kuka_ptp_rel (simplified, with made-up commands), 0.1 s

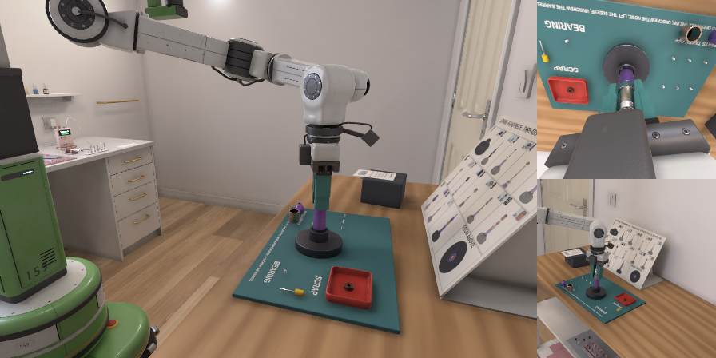R joints -42 78 97 75 -80 -80 128, 876 6 112, 0 0 -100, -30 95 0, 25. Torso joints 482. Base. Camera 965 -585 340, -31 90 -29, 95 32 0

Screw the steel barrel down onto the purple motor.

PTP_REL {A1 -0.01, A2 -0.01, A3 0.01, A4 0.00, A5 0.00, A6 0.02, A7 10.89}
GRIP(0.0)
